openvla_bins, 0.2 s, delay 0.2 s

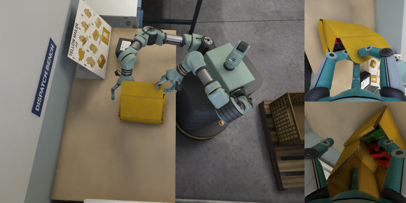R -156 -22 1217, -13 84 52, 97 -1 26, 116, tips 0 -65 147, 58 36 146, -57 33 147. L 38 -66 1122, -66 54 52, -60 3 -80, 4, tips 0 15 134, -1 -8 132, -8 0 133. Base. Camera 1278, 1 -35 -94

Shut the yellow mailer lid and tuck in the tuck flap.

131 110 135 128 137 152 216 128 128 128 127 127 129 128 128 128 128 129 127 128 128 128 6 129 128 127 122 121 127 124 128 136 128 128 128
